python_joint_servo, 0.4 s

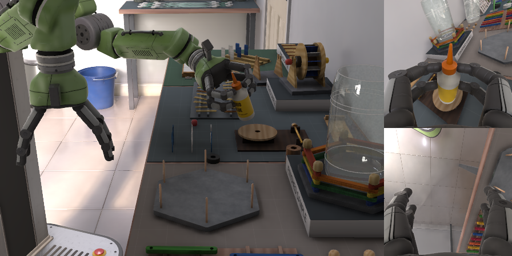R joints 30 -10 77 43 124 142 67, 462 -417 129, 0 0 -100, 89 45 0, 126, tips 18 -74 147, 18 74 147, -18 74 147, -18 -74 147. L joints -11 -7 30 72 51 -35 32, 666 -7 120, 81 -51 -29, -58 -72 -37, 18, tips 18 18 130, 18 -16 130, -18 -24 130, -18 25 130. Torso joints 721. Base. Camera 951 -1079 503, -33 86 -39, 93 35 -1
right.servo_j([0.523, -0.180, 1.350, 0.755, 2.169, 2.484, 1.176])
right.gripper.move(0.126)
right.move_thumb(0.018, -0.074, 0.147)
right.move_index(0.018, 0.074, 0.147)
right.move_middle(-0.018, 0.074, 0.147)
right.move_ring(-0.018, -0.074, 0.147)
left.servo_j([-0.198, -0.115, 0.522, 1.263, 0.888, -0.616, 0.560])
left.gripper.move(0.018)
left.move_thumb(0.018, 0.018, 0.130)
left.move_index(0.018, -0.016, 0.130)
left.move_middle(-0.018, -0.024, 0.130)
left.move_ring(-0.018, 0.025, 0.130)
torso.move(0.721)
base.move(0.000, 0.000, 0.000)

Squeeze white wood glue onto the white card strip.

right.servo_j([0.523, -0.180, 1.349, 0.756, 2.170, 2.482, 1.177])
left.servo_j([-0.089, -0.362, 0.563, 1.531, 0.673, -0.661, 0.249])
left.gripper.move(0.003)
left.move_thumb(0.018, 0.014, 0.127)
left.move_index(0.018, -0.007, 0.126)
left.move_middle(-0.018, -0.013, 0.126)
left.move_ring(-0.018, 0.013, 0.125)
